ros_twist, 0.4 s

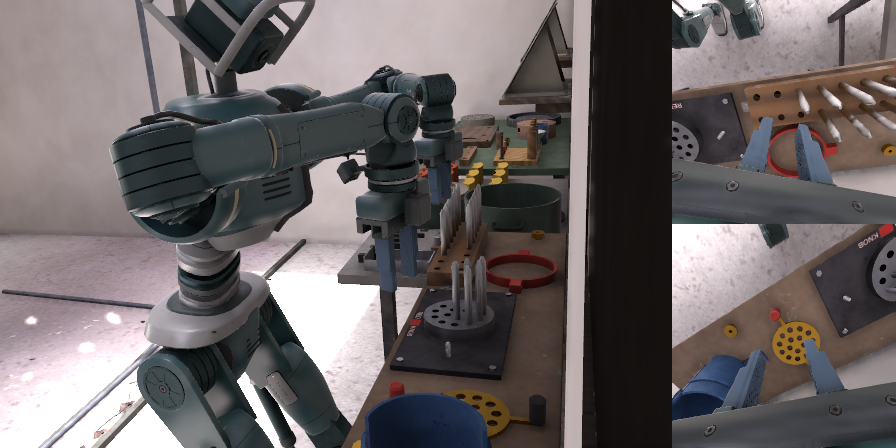R 374 -232 200, 1 0 -100, 30 95 0, 44. L 341 260 170, 1 1 -100, 37 93 1, 26. Base. Camera 585 -1039 540, -33 90 -30, 94 32 -8

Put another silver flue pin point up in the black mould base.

right_twist: {linear: {x: 0.000, y: 0.000, z: 0.000}, angular: {x: 0.00, y: 0.00, z: 0.00}}
right_gripper: {position: 0.044}
left_twist: {linear: {x: -0.018, y: 0.070, z: -0.093}, angular: {x: 0.00, y: 0.00, z: -0.04}}
left_gripper: {position: 0.026}
cmd_vel: {linear: {x: 0.000, y: 0.000}, angular: {z: 0.000}}
